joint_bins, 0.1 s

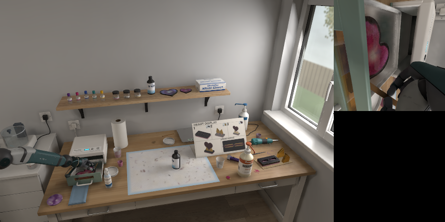R joints -50 64 68 -3 -71, 577 584 78, 76 3 -65, -18 97 -17, 0, tips 17 37 106, 19 57 107, 6 45 64. Torso joints 611. Base. Camera 982 -694 1121, 6 89 -45, 100 -8 -2

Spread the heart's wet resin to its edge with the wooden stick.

127 126 132 126 129 1 128 128 128 128 128 128 128 128 128 128 128 128 128
